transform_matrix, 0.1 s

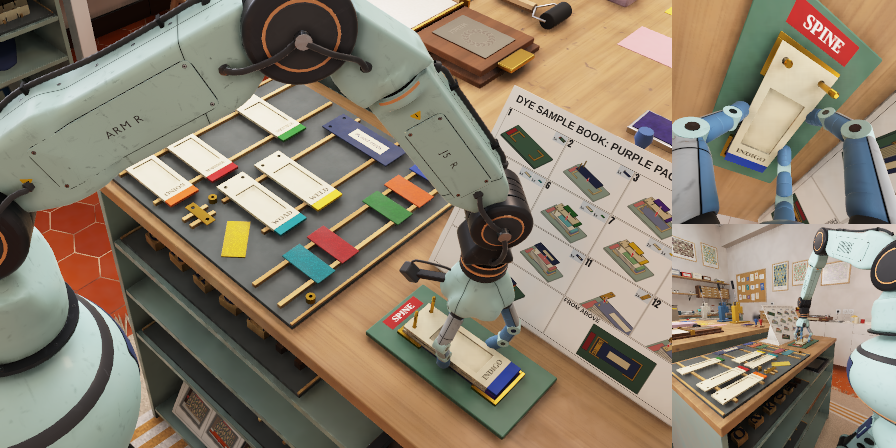R 441 -331 28, 3 0 -100, 100 3 3, 64, tips 0 -51 147, 29 18 147, -30 18 147. Base. Camera -174 -639 880, 53 48 -70, 70 -72 3
matrix: -0.026 0.999 0.026 0.441 1.000 0.026 0.003 -0.331 0.002 0.026 -1.000 0.028; gripper: 0.064; thumb: 0.000 -0.051 0.147; index: 0.029 0.018 0.147; middle: -0.030 0.018 0.147
base: 0.000 0.000 0.000

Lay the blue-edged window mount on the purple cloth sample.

matrix: -0.026 0.999 0.027 0.441 1.000 0.026 0.003 -0.331 0.003 0.027 -1.000 0.028; gripper: 0.078; thumb: 0.000 -0.062 0.147; index: 0.042 0.025 0.148; middle: -0.043 0.025 0.148
